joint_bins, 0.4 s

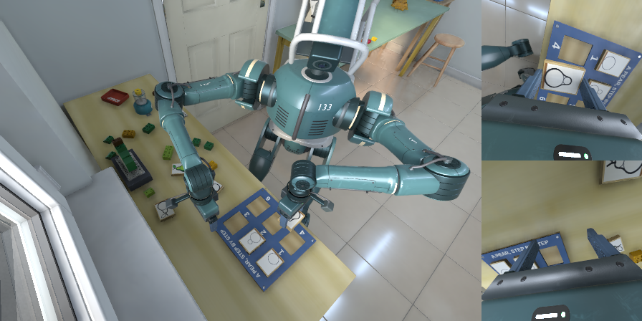R joints 102 36 -105 88 -80 82 -98, 512 -173 81, 0 1 -100, -51 -86 -1, 94. L joints 110 26 -107 109 -77 81 -34, 405 82 101, 3 8 -100, 92 -38 0, 72. Torso joints 250. Base. Camera 797 42 798, -59 -22 -78, -40 91 5

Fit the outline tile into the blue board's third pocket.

127 164 126 121 123 133 96 218 113 65 132 61 131 128 116 146 129 128 128 128
